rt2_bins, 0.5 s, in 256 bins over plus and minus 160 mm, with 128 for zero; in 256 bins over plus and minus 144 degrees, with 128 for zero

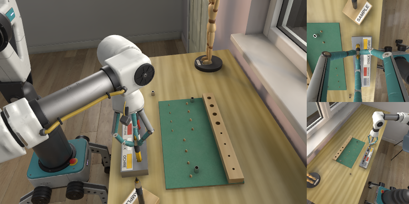R 460 -374 864, 0 0 -100, -82 58 0, 11, tips 0 -12 198, 11 6 198, -10 6 199. Base. Camera 499 -843 1411, 4 76 -65, 99 -12 -8

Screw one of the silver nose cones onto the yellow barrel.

0 129 128 128 128 128 107 255 128 128 128 128 128 128 128 128 128 128 128 128
